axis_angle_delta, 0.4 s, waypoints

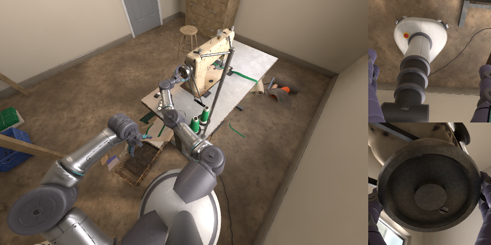R 457 -514 210, 8 -100 -3, 88 6 48, 74, tips 0 -43 97, 8 42 97, -8 42 97. L 271 -51 217, 0 0 -100, 0 -100 0, 83, tips 0 50 96, 8 -49 97, -8 -49 97. Camera 25 -48 708, 34 -36 -87, -73 -68 0

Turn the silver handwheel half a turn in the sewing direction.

right position: 0.2 -0.2 -0.2; rotation: -0.43 0.79 0.43 2.3; gripper: 7.7; thumb: 0.0 -0.2 0.1; index: 0.0 0.2 0.1; middle: 0.0 0.2 0.1
left position: 0.0 0.0 0.0; rotation: 0.57 -0.80 -0.17 0.1
